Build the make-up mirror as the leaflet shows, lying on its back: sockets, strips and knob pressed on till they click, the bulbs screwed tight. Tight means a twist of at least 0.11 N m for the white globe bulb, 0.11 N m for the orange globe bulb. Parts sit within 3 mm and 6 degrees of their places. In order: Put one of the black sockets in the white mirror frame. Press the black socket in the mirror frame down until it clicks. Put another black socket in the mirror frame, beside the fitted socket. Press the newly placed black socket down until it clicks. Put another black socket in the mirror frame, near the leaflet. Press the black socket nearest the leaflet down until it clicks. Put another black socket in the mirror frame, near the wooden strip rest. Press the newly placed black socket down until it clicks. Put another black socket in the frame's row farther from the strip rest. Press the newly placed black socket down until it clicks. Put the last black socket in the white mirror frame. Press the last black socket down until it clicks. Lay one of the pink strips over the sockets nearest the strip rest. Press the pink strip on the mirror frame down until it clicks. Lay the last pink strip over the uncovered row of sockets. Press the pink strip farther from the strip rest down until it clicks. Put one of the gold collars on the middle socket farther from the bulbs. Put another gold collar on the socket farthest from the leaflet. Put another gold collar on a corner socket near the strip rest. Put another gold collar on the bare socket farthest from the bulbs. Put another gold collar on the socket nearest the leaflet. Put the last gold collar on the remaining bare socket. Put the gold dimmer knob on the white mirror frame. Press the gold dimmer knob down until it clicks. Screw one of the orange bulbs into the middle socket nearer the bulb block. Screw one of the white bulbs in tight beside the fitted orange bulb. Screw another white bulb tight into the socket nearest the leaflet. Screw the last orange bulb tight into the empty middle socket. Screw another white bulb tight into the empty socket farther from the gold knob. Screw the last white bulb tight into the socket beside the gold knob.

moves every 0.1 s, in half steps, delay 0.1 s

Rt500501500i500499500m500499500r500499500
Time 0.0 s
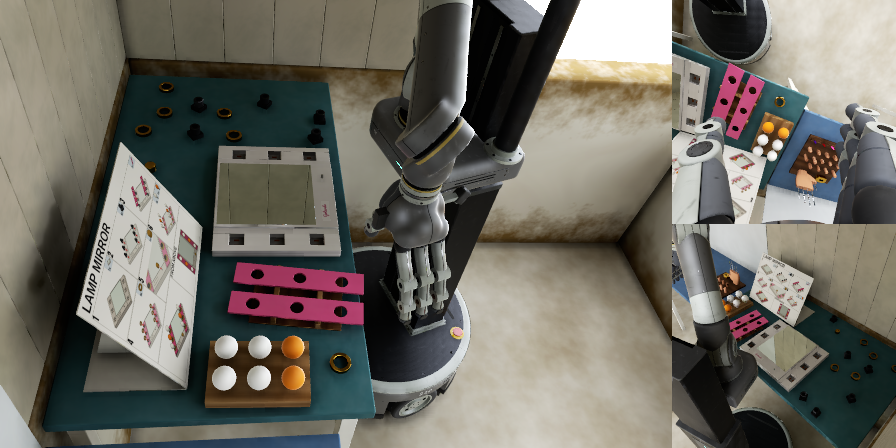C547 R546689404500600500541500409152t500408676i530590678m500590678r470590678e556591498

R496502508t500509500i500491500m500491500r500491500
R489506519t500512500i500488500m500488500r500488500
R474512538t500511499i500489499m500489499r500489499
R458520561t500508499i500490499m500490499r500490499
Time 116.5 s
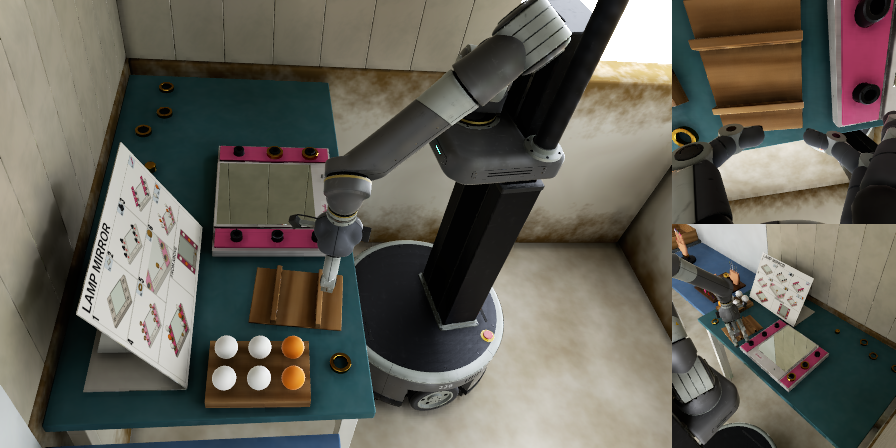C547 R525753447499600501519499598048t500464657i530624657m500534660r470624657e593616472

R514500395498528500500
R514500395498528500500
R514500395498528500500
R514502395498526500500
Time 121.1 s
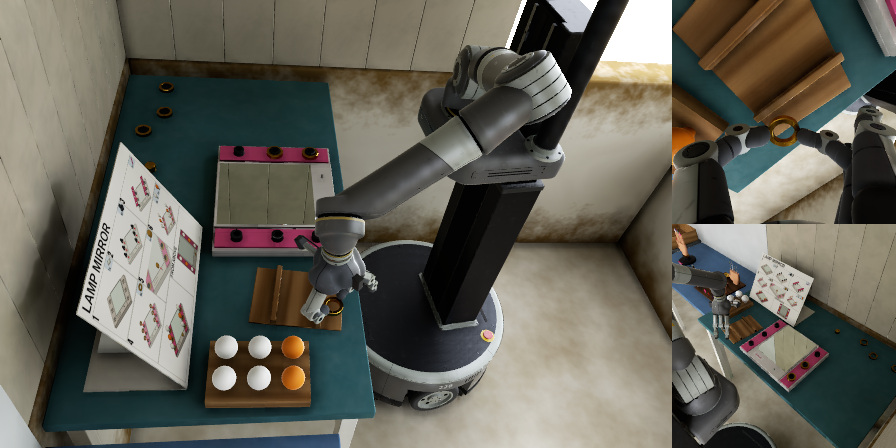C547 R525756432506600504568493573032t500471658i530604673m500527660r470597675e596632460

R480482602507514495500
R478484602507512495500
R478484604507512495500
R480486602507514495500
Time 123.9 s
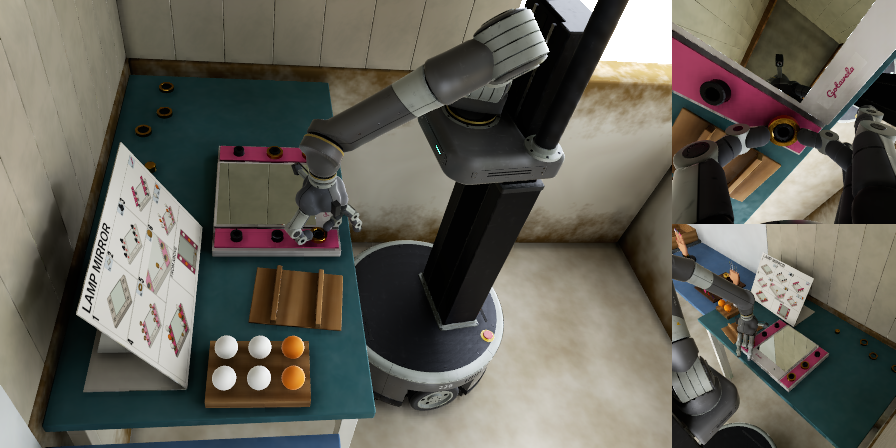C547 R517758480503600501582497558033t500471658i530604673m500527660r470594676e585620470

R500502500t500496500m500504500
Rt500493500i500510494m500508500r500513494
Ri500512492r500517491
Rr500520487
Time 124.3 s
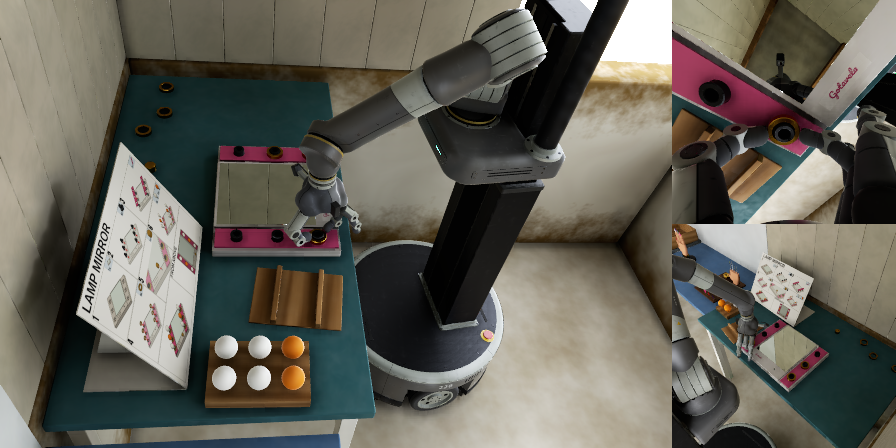C547 R516759480503600501582497558040t500468658i530604673m500530660r470597675e585621470

Ri500509493r500518487
Ri500507495r500514490
Rr500509493
R500498500i500505496
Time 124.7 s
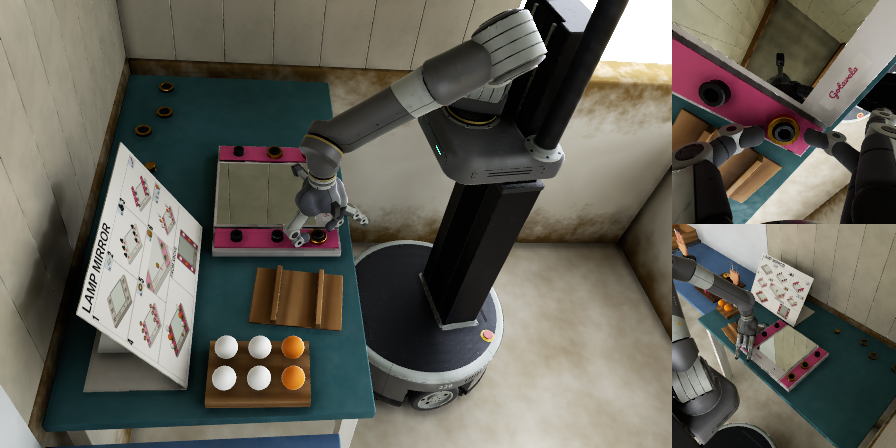C547 R516759480503600501582497558048t500464658i530616665m500535660r470621660e585621470

R500490500i500507494
R500480500r500503497
R500464500
R500452502
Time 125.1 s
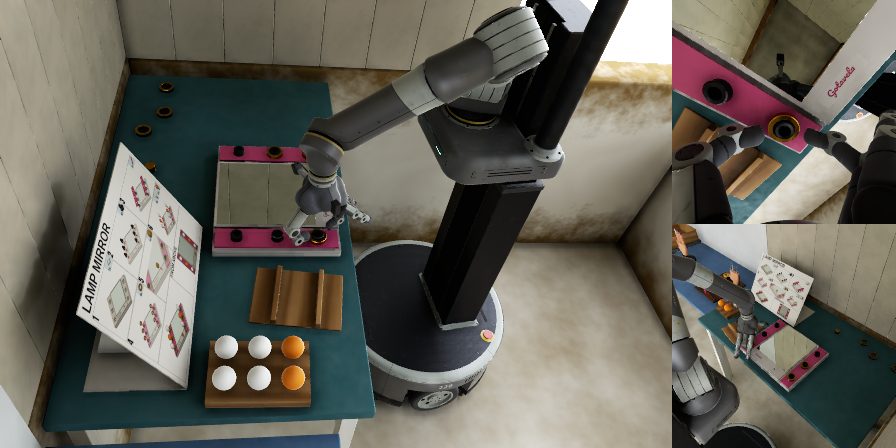C547 R516756480503600501582497558048t500464658i530623659m500535660r470622660e586619471

R500458502
R500474500
R500488500
hold
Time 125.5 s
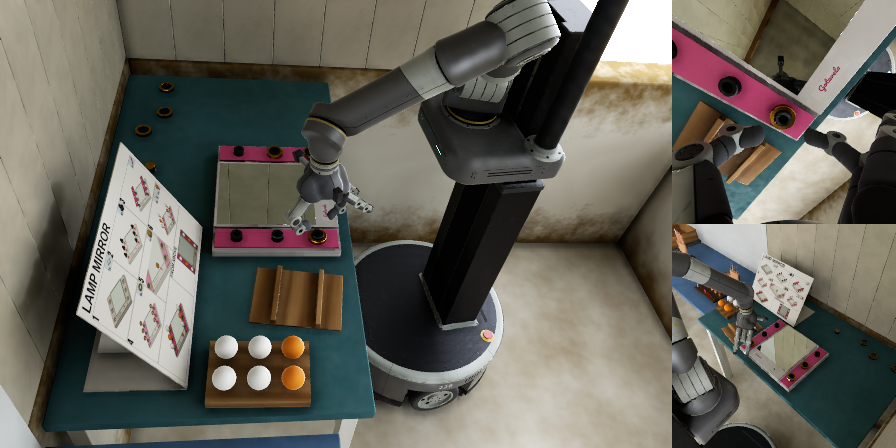C547 R516748480503600501582497558048t500464658i530624657m500535660r470622659e589614474

R500500500
hold
hold
hold
B504500497
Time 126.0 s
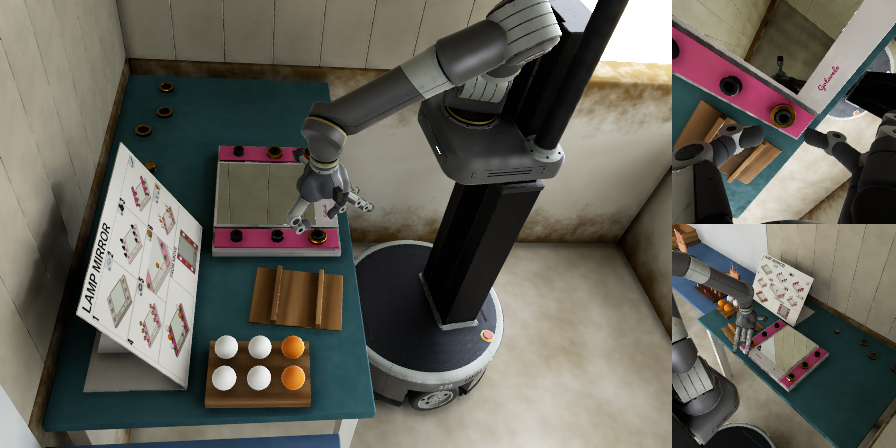C547 R516747480503600501582497558048t500464658i530624657m500535660r470622659e590614474

B515500487
B530499474
R492504501500500500500 B544499463
R494502503 B552498457
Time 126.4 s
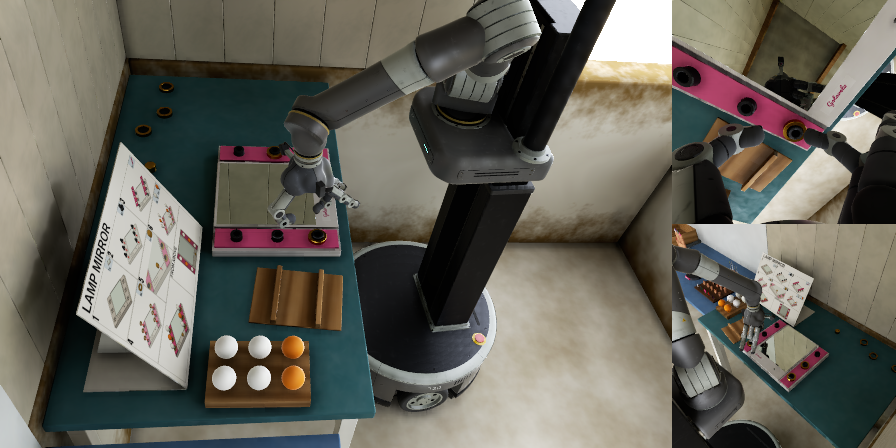C547 R504747484502600501585498553048t500464658i530624657m500535660r470622659e580614474

B553498454
B549498458
B541499466
B528499477
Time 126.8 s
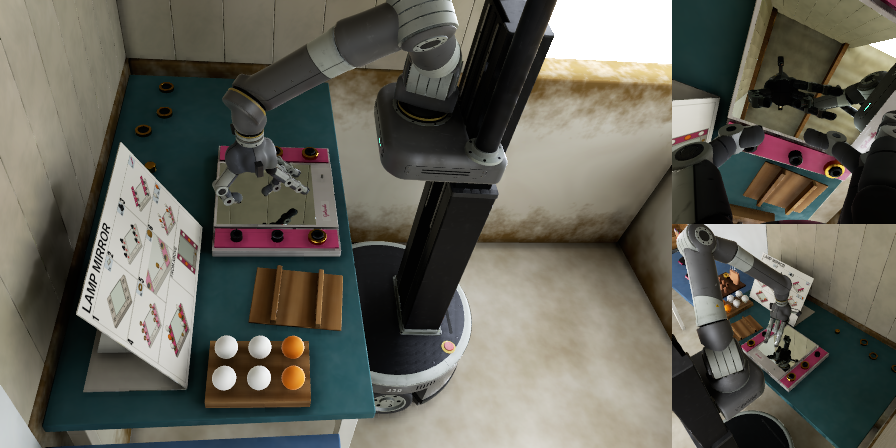C547 R473747497503600500591497541048t500464658i530624657m500535660r470622659e548614477

B512500489
R506498498
hold
hold
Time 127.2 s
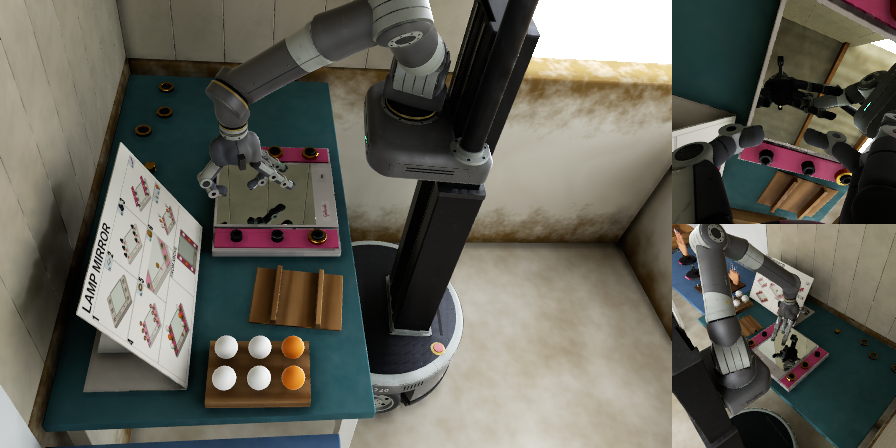C547 R468747500503600500592497538048t500464658i530624657m500535660r470622659e537614478

hold
hold
hold
hold
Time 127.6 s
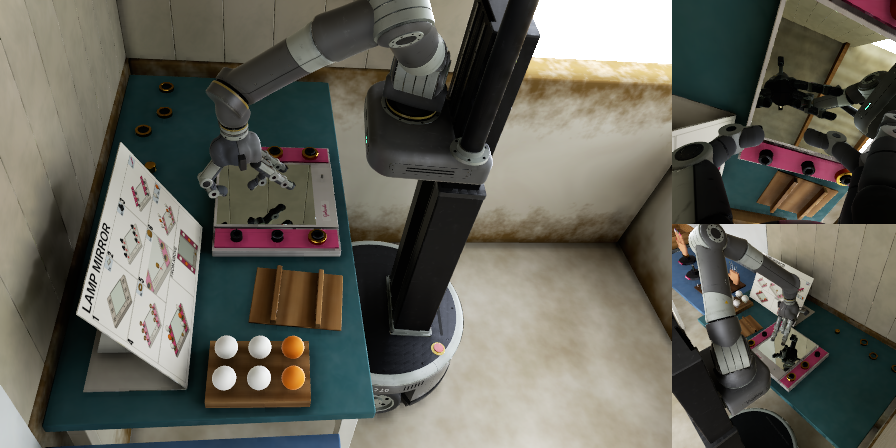C547 R467747500503600500592498538048t500464658i530624657m500535660r470622659e538614478

R492500512
R484502525
R469504548
R457504567
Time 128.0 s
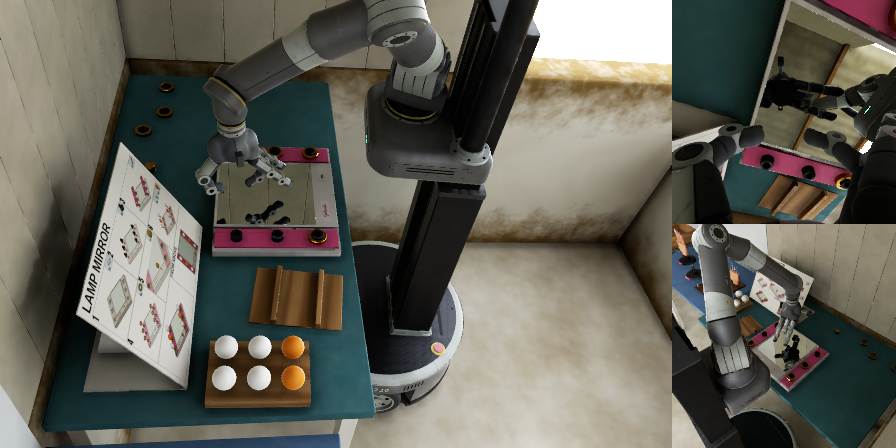C547 R465748504503600500592497538048t500464658i530624657m500535660r470622659e535615479

R448504577
R445504582
R444504585501500502500
R444504585
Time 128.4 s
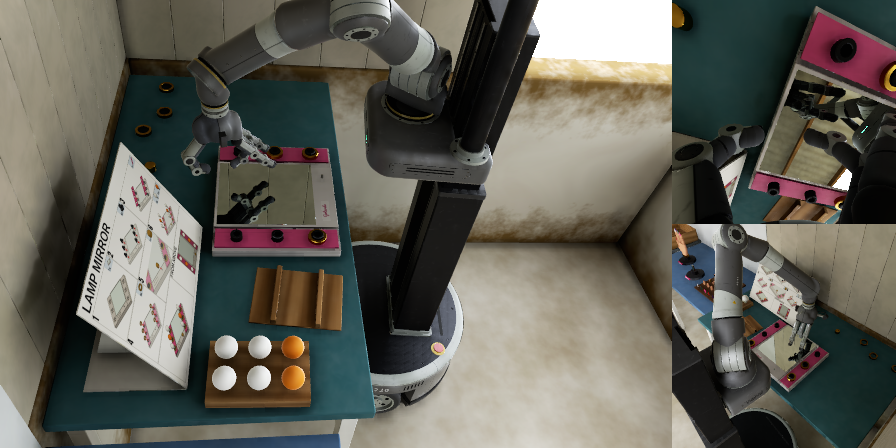C547 R453749522503600500592497538048t500464658i530624657m500535660r470622659e521617485

R446504584
R446504584499500503500
R444504585
R444504585
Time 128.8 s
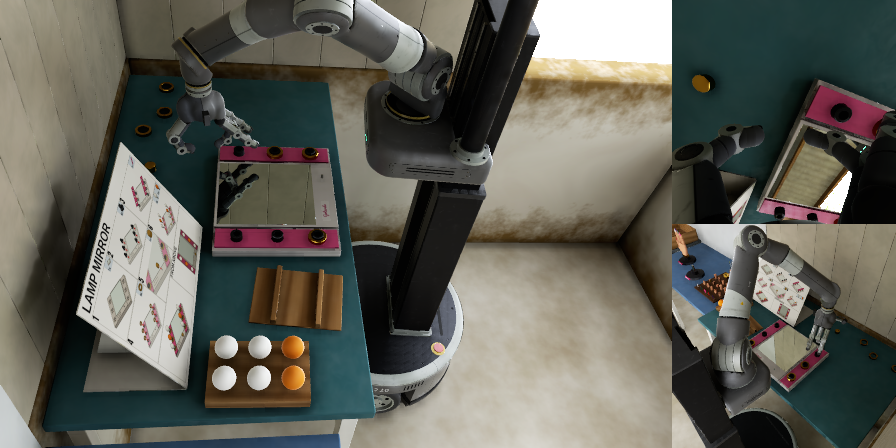C547 R441750541502600500592498538048t500464658i530624657m500535660r470622659e507622495

R444506585
R446506584
R446504584
R446504584501500504500
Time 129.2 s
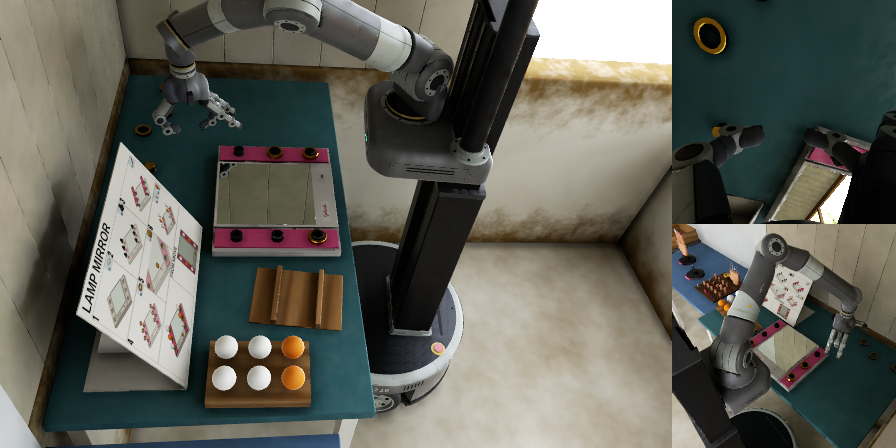C547 R428751560502600500592498538048t500464658i530624657m500535660r470622659e494628507

R445504582
R445504582
R444506585
R446506584
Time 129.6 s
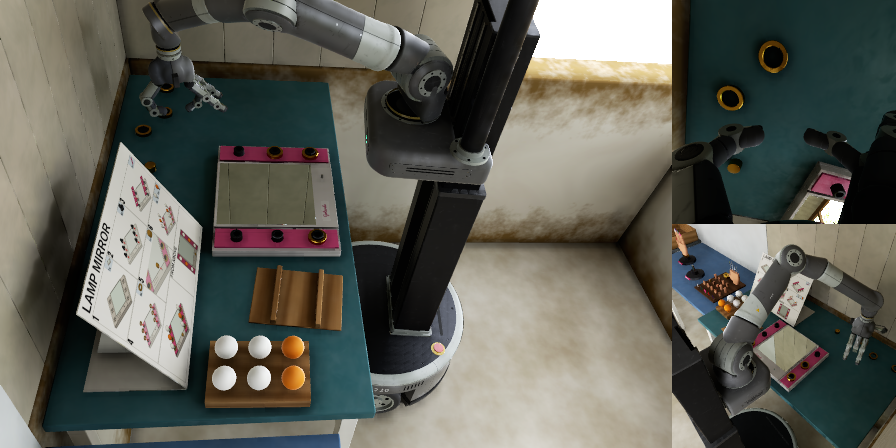C547 R416752579501600500592499538048t500464658i530624657m500535660r470622659e484637520

R450510577
R456516566
R474524540
R490526512
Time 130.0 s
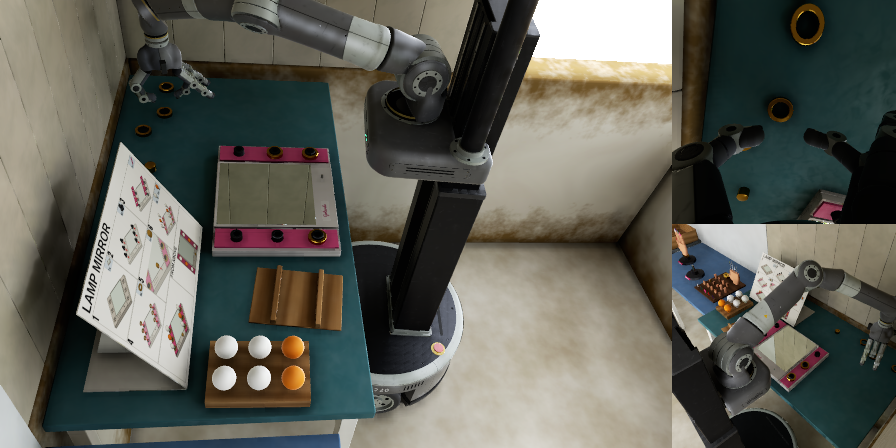C547 R406755595502600500592498538048t500464658i530624657m500535660r470622659e476648536

R497516499
hold
hold
hold
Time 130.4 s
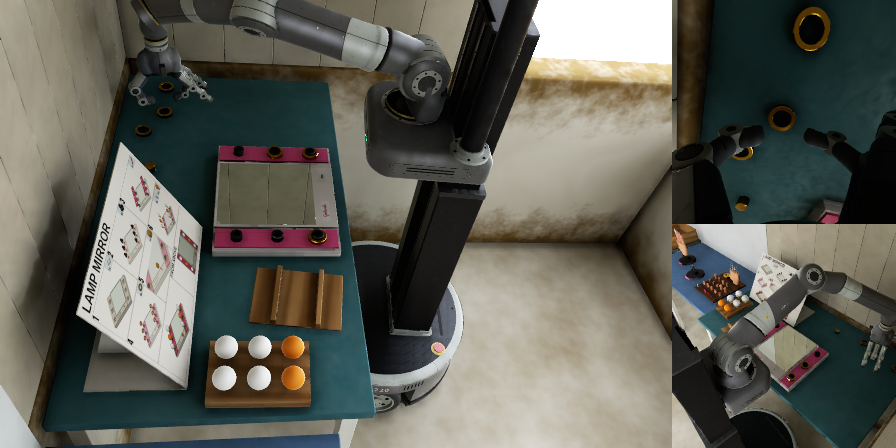C547 R405758595501600500592499538048t500464658i530624657m500535660r470622659e475651538

hold
hold
R500508500
R498518501
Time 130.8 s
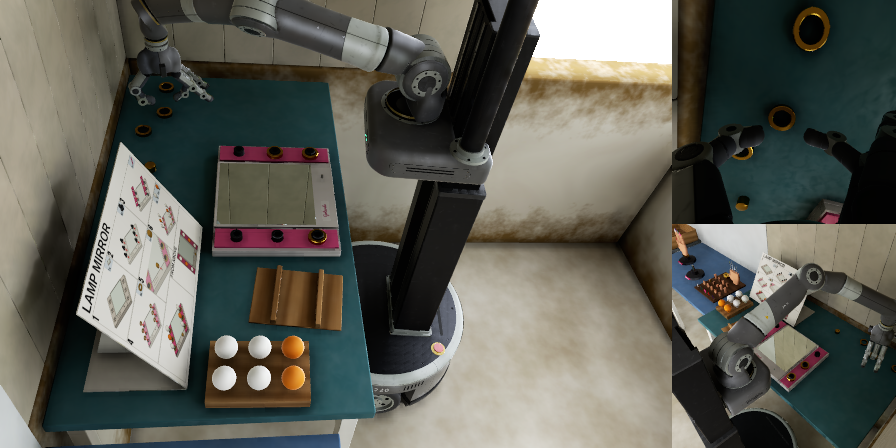C547 R405758595501600500592499538048t500464658i530624657m500535660r470622659e475650538

R496530501499500503500
R496538501t500499501m500499500r500503497
R500534500t500501500i500499501m500496499r500501499
R499520498i500500499m500498500r500503497
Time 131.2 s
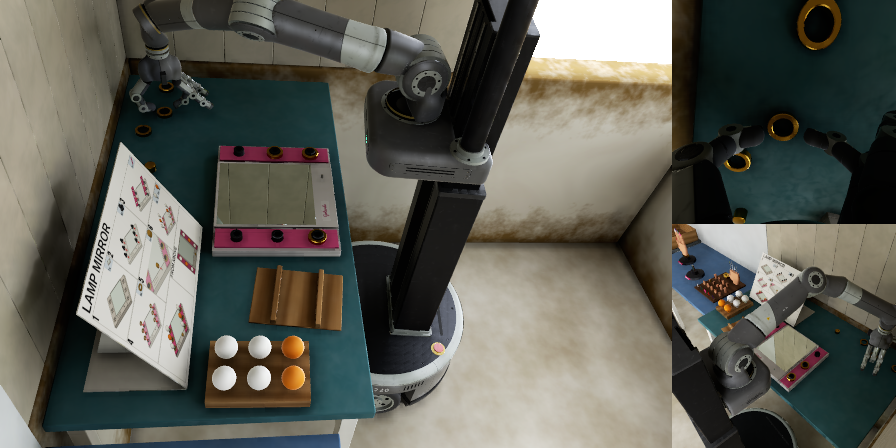C547 R404765595500600500592500538048t500463658i530624657m500535660r470622660e474654539

R500508500i500499500m500497499r500502498
Ri500501499m500501500r500504497
Rm500501500r500505496
Rt500503500m500496500r500503497
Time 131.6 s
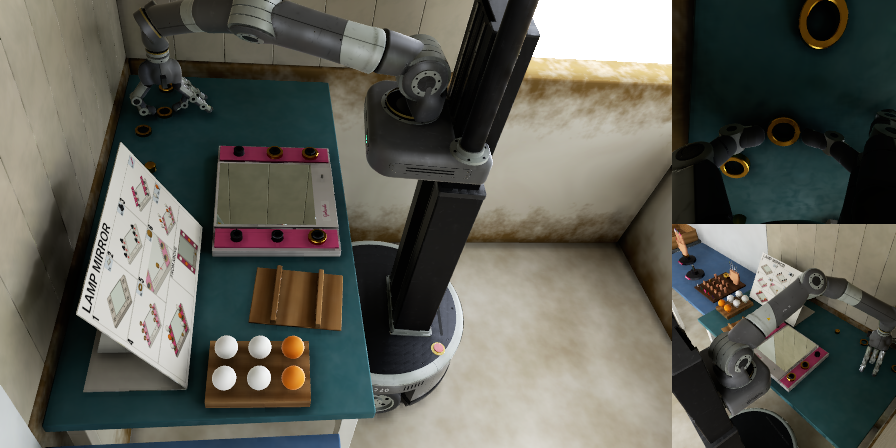C547 R404767595499600500592501538045t500464658i530620661m500532660r470622659e474655539

Rt500510500r500501499
R500502500m500495500
Rt500505500m500495500
Rt500499500m500495500
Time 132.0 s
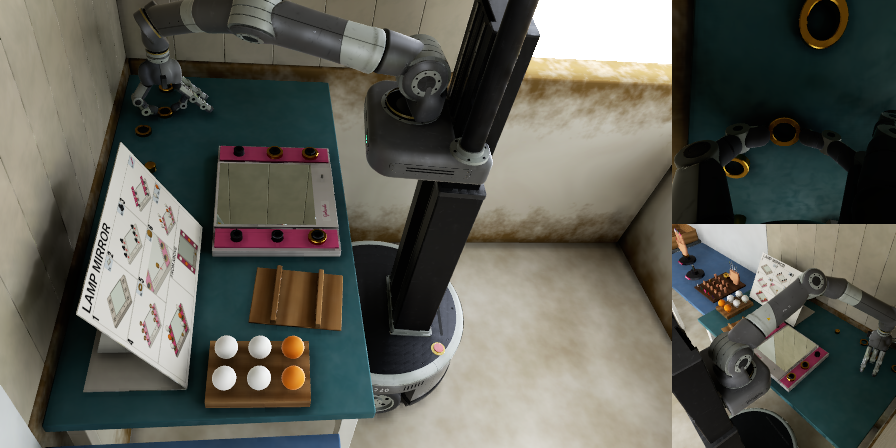C547 R404767595499600500592501538034t500472658i530622659m500529660r470622659e474656539

Rt500499499i500502498m500497499
Rt500501498i500499501m500496498r500498501
Ri500495504r500495504
Rt500504499i500494505m500496499r500494505
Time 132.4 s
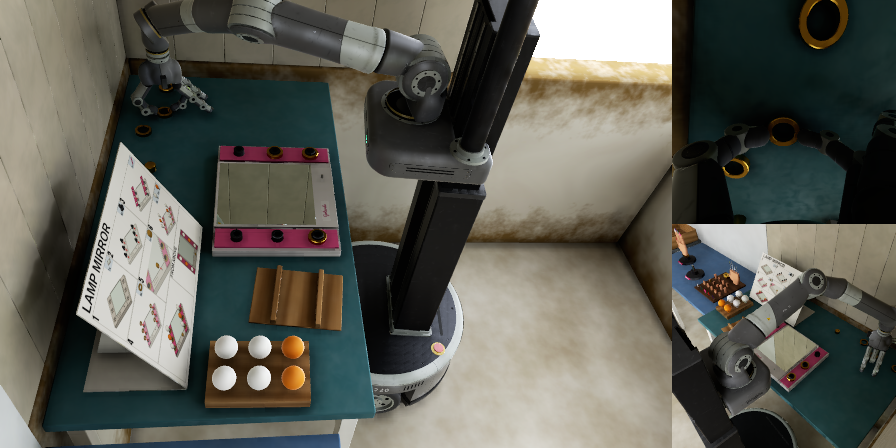C547 R404767595499600500592501538033t500470658i530621660m500526659r470620661e474656539

Ri500494505r500497502
Rt500504499i500493505m500496499r500497502
Rm500495499r500497502
Ri500495504r500497502
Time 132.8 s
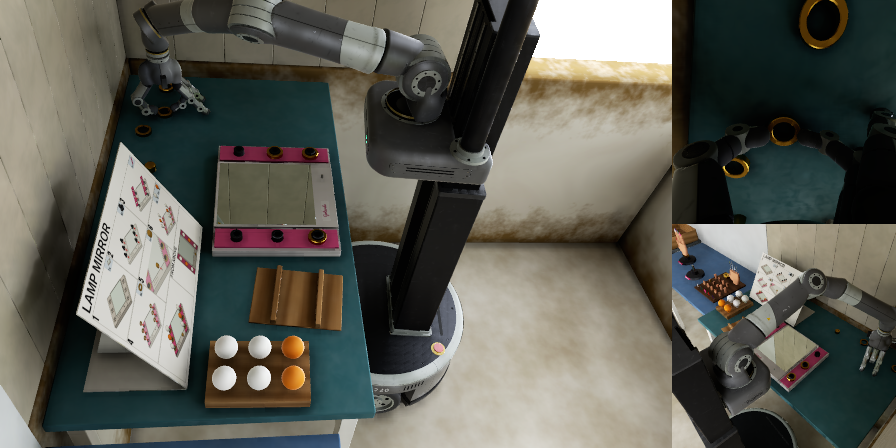C547 R404767595500600500592500538033t500471658i530613667m500527659r470612668e474656539

R499500498500500500500i500493505
R499490498
R504476494t500504499i500497502m500494498r500499501
R525466480502494499500
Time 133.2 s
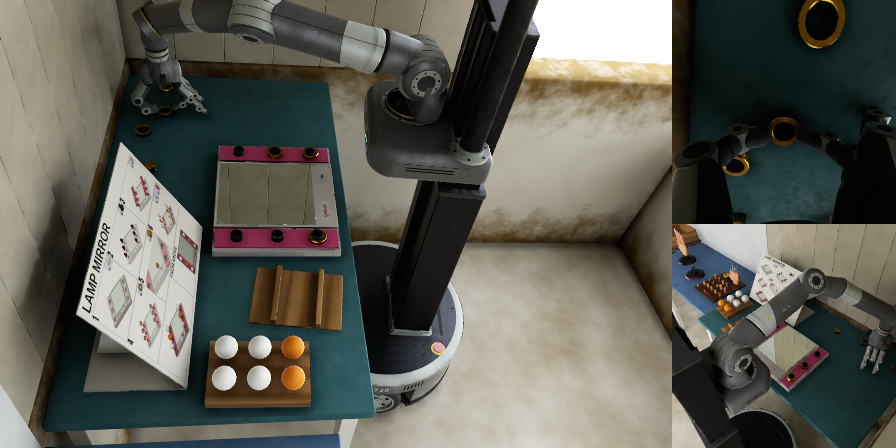C547 R405765595500600500592500538033t500471658i530607671m500527660r470607671e474655539

R548462463504486499500
R565468446505480496500e532438430
R575478438506478493500i500499500
R577484437506478493500
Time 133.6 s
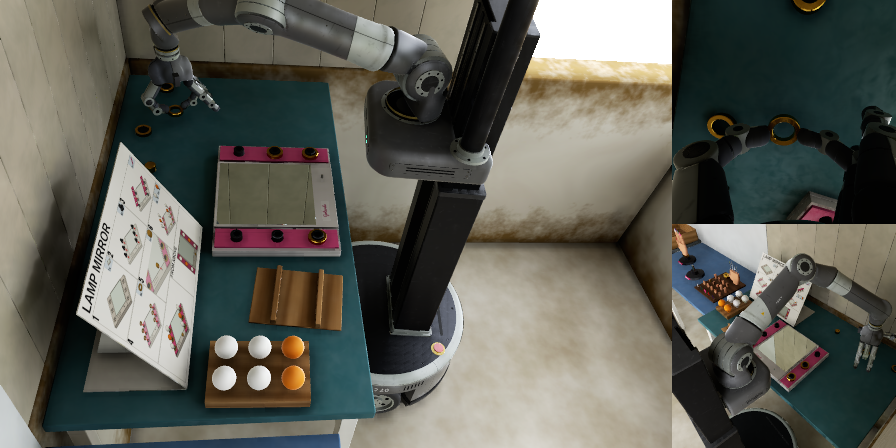C547 R416758586502600503587497549032t500471658i530607671m500527660r470608670e479644529

R579482436506478493500t500504498i500498501
R579482438505478492500i500495503
R579484436505478492500
R577484437505478492500
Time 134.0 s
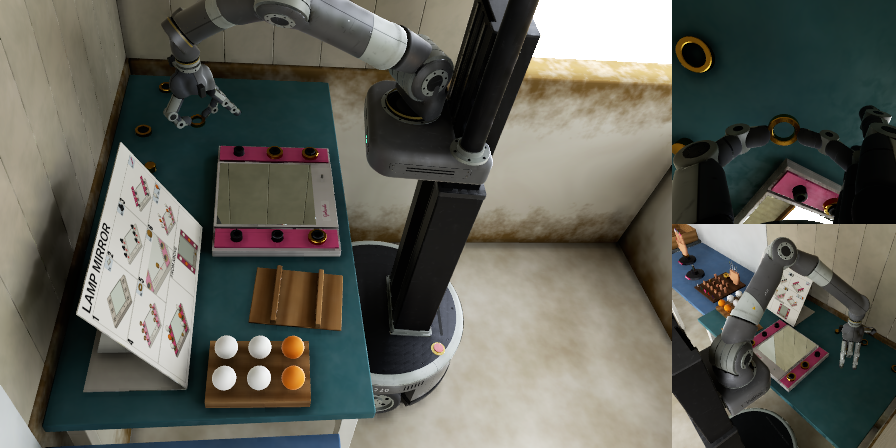C547 R434755572505600508578491563032t500471658i530604673m500527660r470608670e489631514

R577482437505478490500
R577482437505478490500
R577484439505478492500
R573490443505480492500
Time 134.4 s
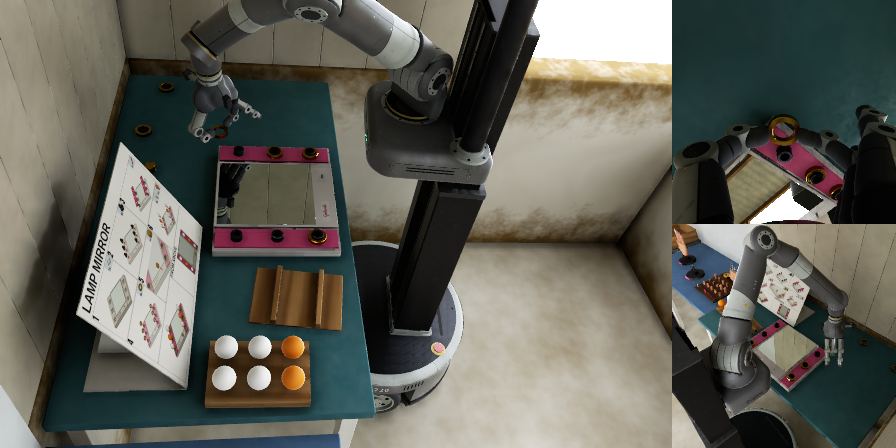C547 R451751558508599513565485574032t500471658i530601674m500527660r470608670e502620503

R562500449503484490500
R537514469502490493500
R511522489
R502518499
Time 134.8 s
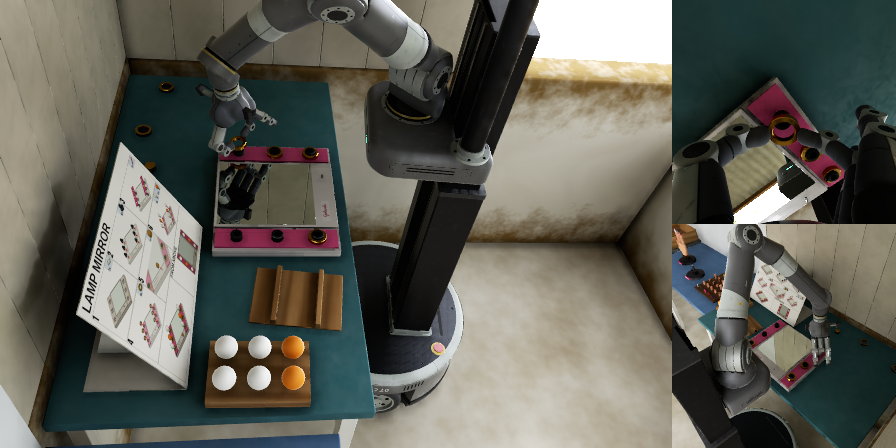C547 R462752549511598516556480580032t500471658i530601674m500527660r470608670e512616496

hold
R500500500
hold
hold
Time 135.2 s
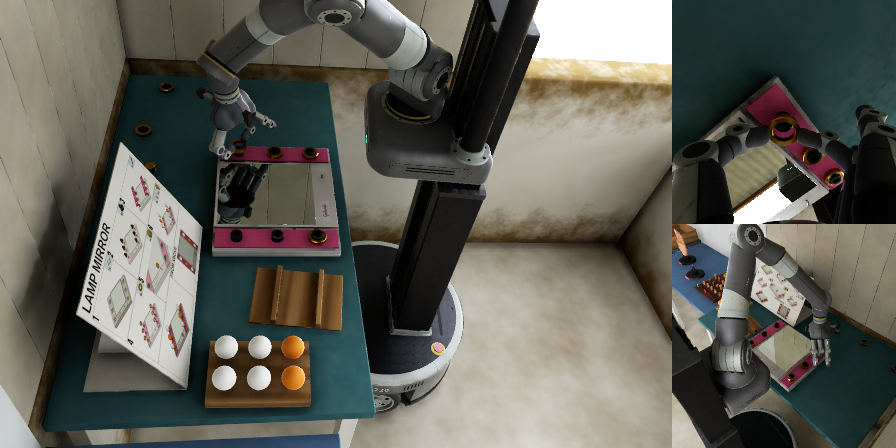C547 R462753549511598516556480580032t500471658i530601674m500527660r470608670e511617496

hold
hold
R500504500
R498508501501500497500
R498510501
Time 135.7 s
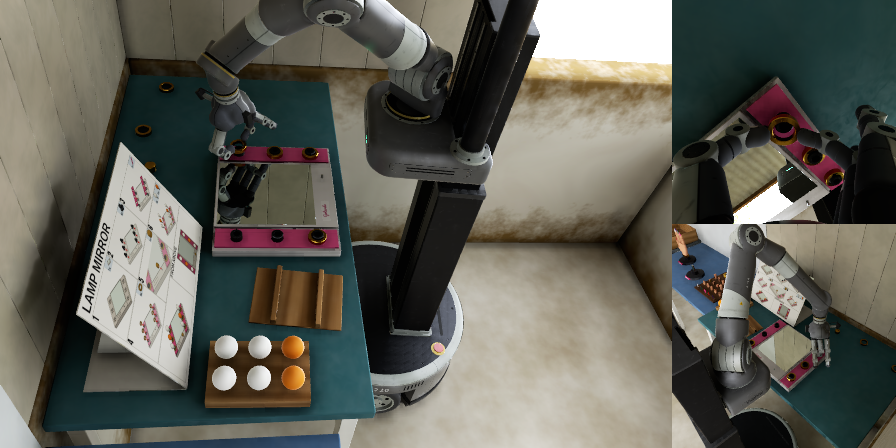C547 R462754549512598516556480580032t500471658i530601674m500527660r470608670e511617496

R500508500
R502504506
R505502509499500503500
R505502507490500508500
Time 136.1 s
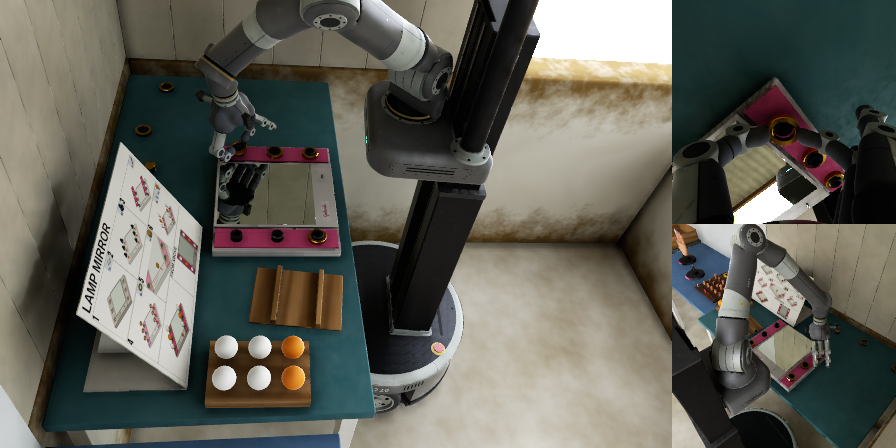C547 R462756550512598517556479580032t500471658i530601674m500527660r470608670e509619495

R504502505481500511500
R501504504480500514500
R501508502482500513500t500503499m500496498
R502510499488500509500t500501500m500499500
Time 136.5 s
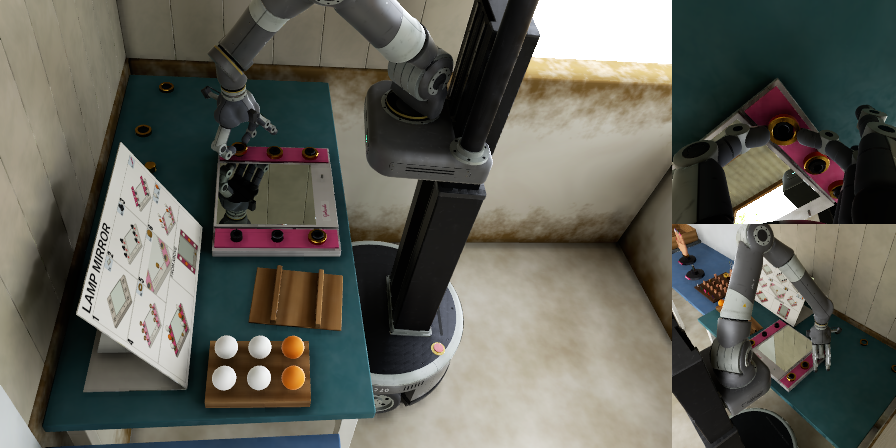C547 R462757550504600504557495582032t500471658i530601674m500526660r470608670e509612506

R500510500495500504500t500499500m500501500
R500506500t500498500m500502500
Rt500496500m500504500
Rt500493500i500509495m500508500r500506496
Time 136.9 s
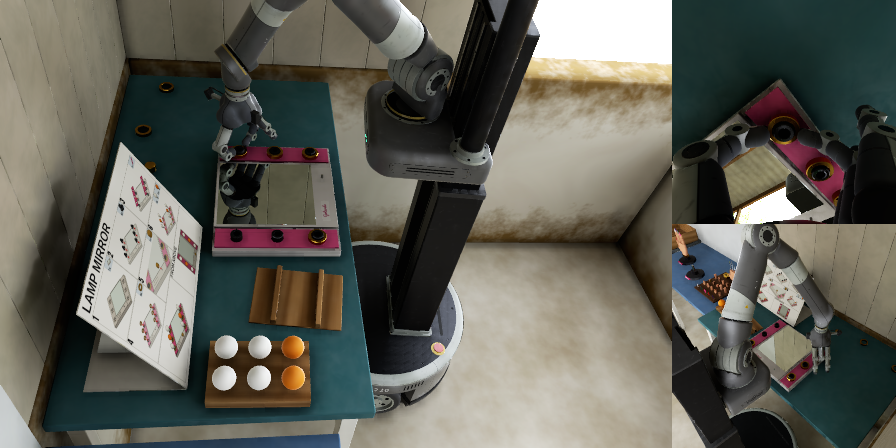C547 R463759550501600500557499582034t500470658i530601674m500527660r470608670e507611511

Ri500513491r500511492
Ri500516488r500511491
Rr500510491
Rt500499500i500509493r500507494
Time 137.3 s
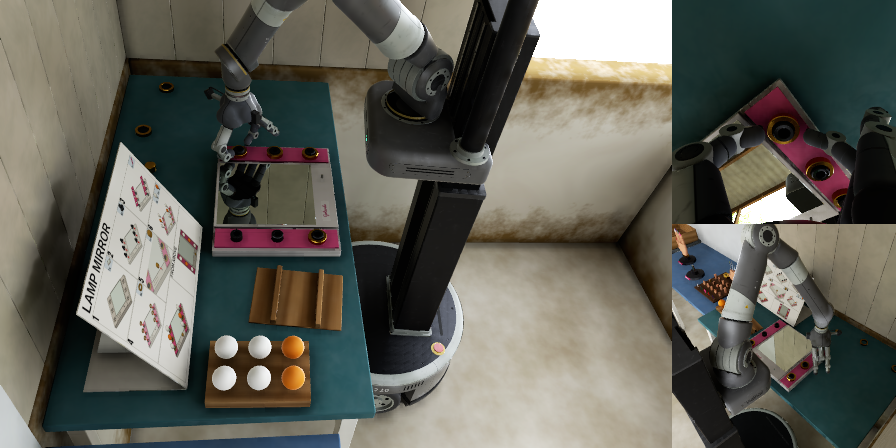C547 R463759550501600500557499582047t500464658i530611668m500535660r470618663e508611511

Ri500508494r500506495
R500498500
R498484501i500505496
R493472503i500505496
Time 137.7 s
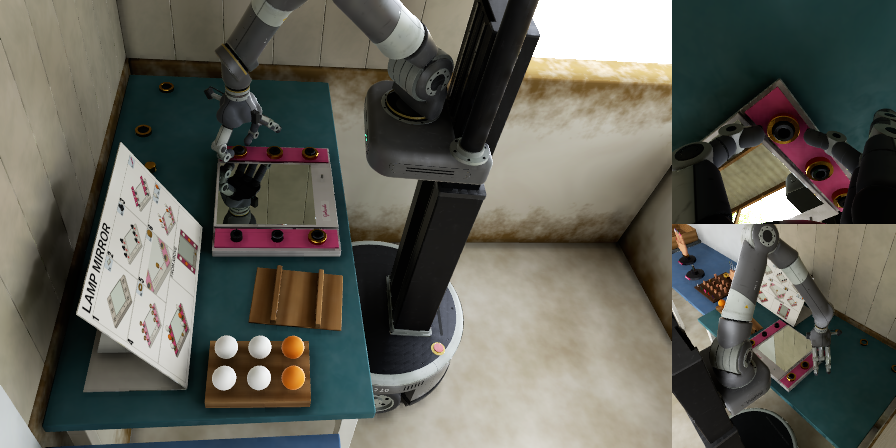C547 R463758550501600500557499582048t500464658i530619662m500535660r470624657e508611511

R462472512500502500500i500505495
R428480525501506502500
R406492533500508504500i500505496
R400500535500508504500i500503497
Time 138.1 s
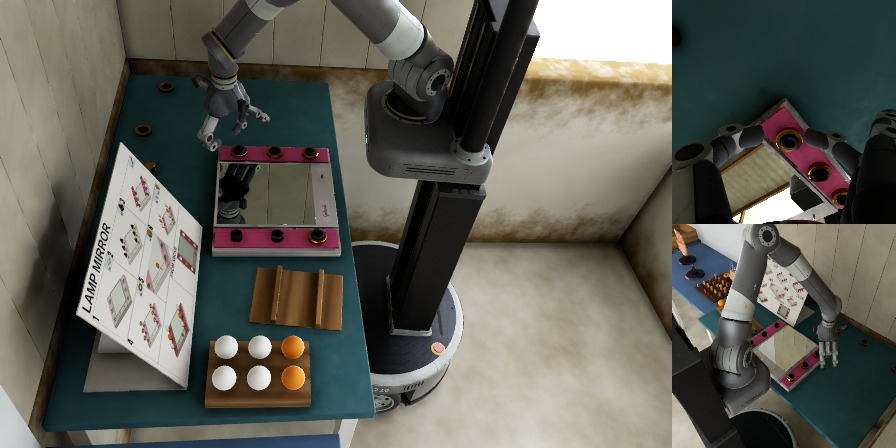C547 R451753554500600501560500580048t500464658i530620661m500535660r470625657e507611511

R400500535500508504500i500505496
R397500534500508506500i500502498
R396502535500506506500
R397502534500506506500
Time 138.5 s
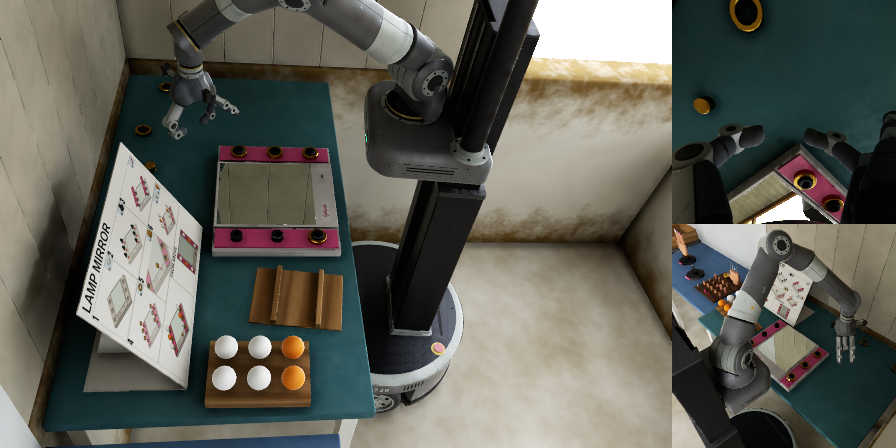C547 R428753562497600501564502577048t500464658i530624657m500535660r470625657e495622515

R397500534500508506500
R399500533500508506500
R404506534500508506500
R413512530500506506500
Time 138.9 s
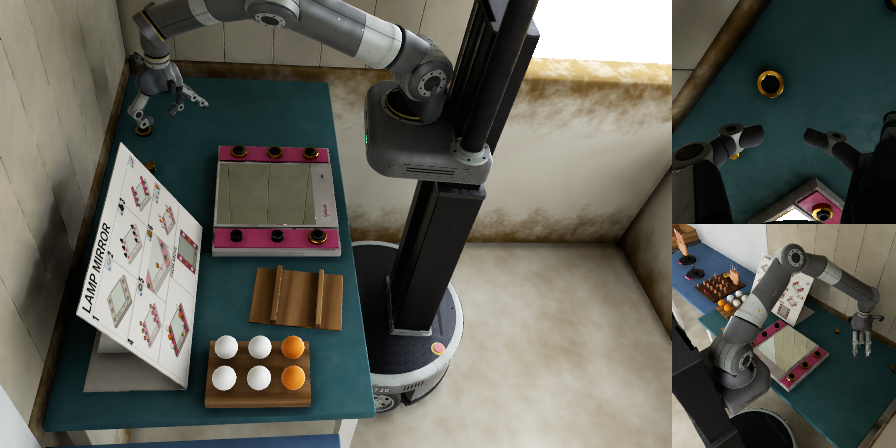C547 R406753570494600501569503573048t500464658i530625657m500535660r470625657e484635521

R447522518500504504500
R481526505
R496518500
hold
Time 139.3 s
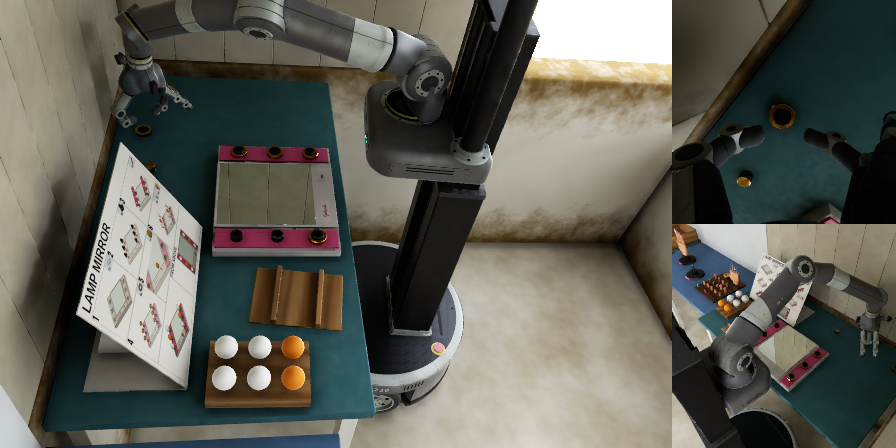C547 R396758573493600501570504571048t500464658i530625657m500535660r470625657e478646527

hold
hold
hold
R498508501
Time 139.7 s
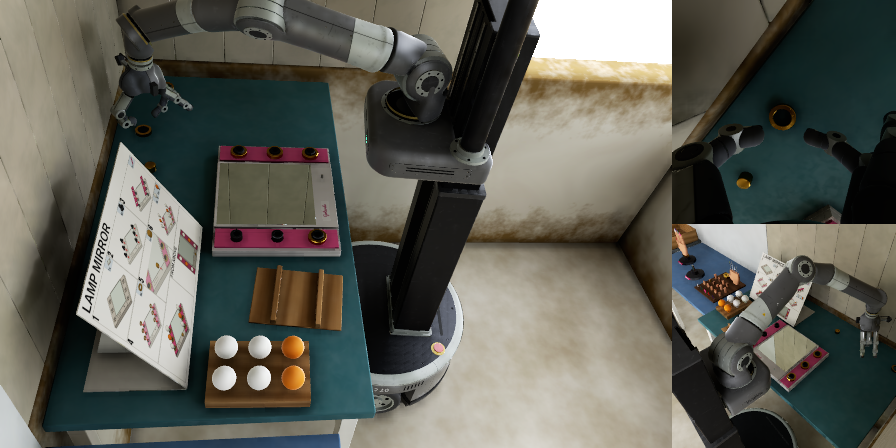C547 R396758573492600501570505571048t500464658i530625657m500535660r470625657e478646527

R494518502
R493530503
R494538502501500502500t500499501m500499500
R496532500t500501500i500498502m500496499r500498502
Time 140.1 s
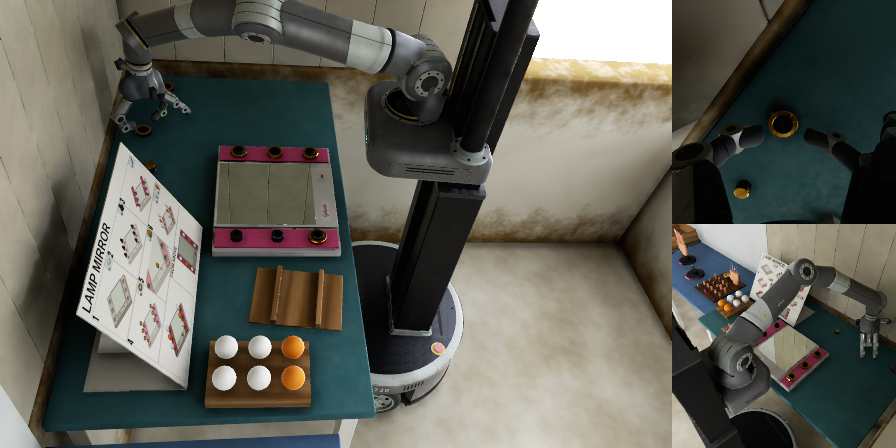C547 R395763573492600501570505571048t500464658i530625657m500535660r470625657e477649528

R497520499i500500501m500498500r500500499
R498508501t500502499i500499501m500497499r500499501
Ri500500499m500501500r500500499
Rt500501500i500501499m500501500r500502498
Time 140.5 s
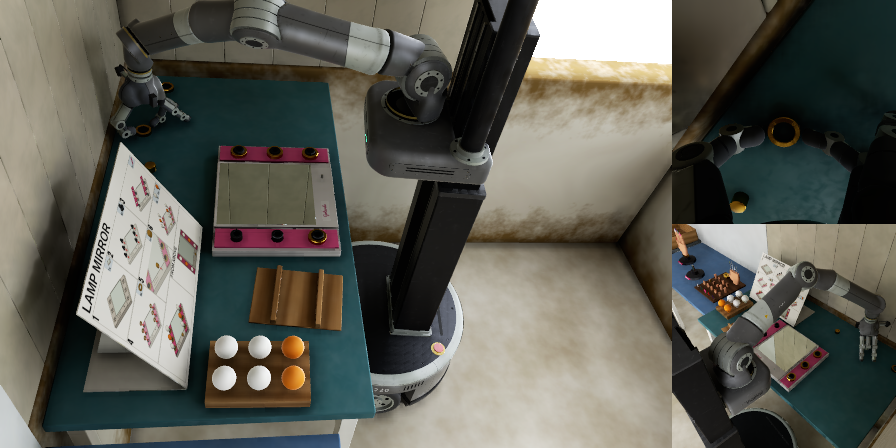C547 R394767573491600502570505571045t500464658i530623658m500532660r470622659e476652528

Rt500506500m500495500
R500502500t500509500m500495500r500503497
Rt500506500
Rt500504500i500502498m500495500
